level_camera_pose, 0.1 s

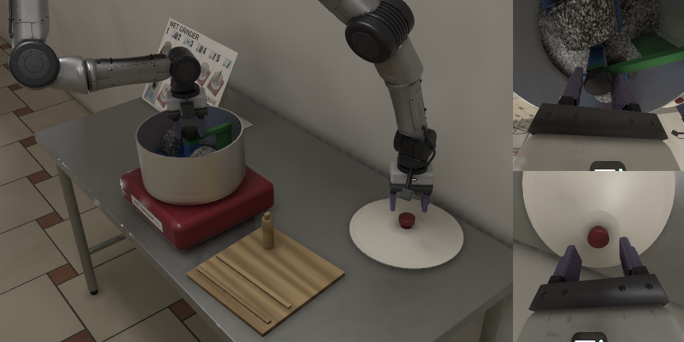R 325 892 1197, 0 100 0, -99 1 13, 62. L -199 753 1345, 0 100 0, 99 0 15, 47. Base. Camera 987, -2 55 84, 100 4 0
R581723549500600500401501513062 L450688586500600500599500515047 B500500500

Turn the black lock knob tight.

L451688586500600500580500559047
